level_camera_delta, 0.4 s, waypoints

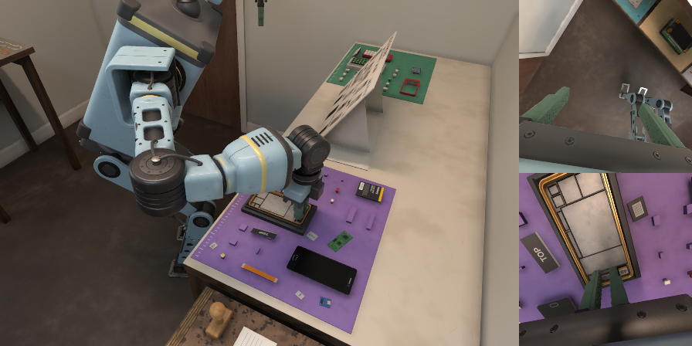R 104 657 571, 0 100 0, 55 0 84, 14. L 6 480 1451, 0 100 0, 1 0 -100, 110. Base. Camera 689, 0 68 74, 100 0 0

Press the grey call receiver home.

R499500500500493500499 L500500500 B500500500
